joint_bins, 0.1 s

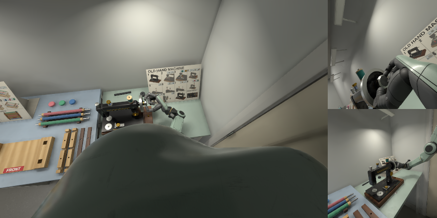R joints 39 16 41 106 -89 -52, 562 -62 204, 23 97 -1, 90 -21 38, 22, tips 22 27 128, 23 83 130, 8 53 89, -13 48 79. Torso joints 821. Base. Camera 90 -24 981, 43 -17 -89, -36 -93 0

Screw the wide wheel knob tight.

129 122 142 120 136 150 10 128 129 128 128 127 128 128 128 128 128 128 128 128 128 128 128
